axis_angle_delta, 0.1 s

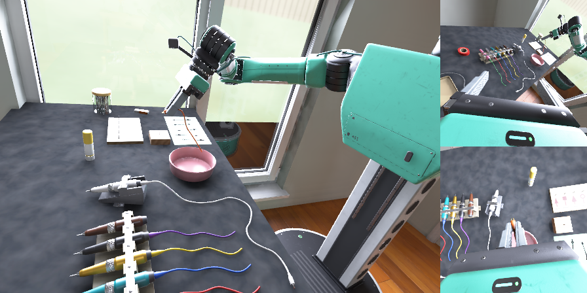R 644 -307 970, 51 -6 -86, -10 -99 1, 9. L 552 305 1050, 40 -80 -44, -81 -54 24, 110. Camera 859 285 1224, -49 -73 -48, -87 47 17

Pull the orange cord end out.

right position: -0.2 0.0 -1.8; gripper: 0.0
left position: 0.0 0.0 0.0
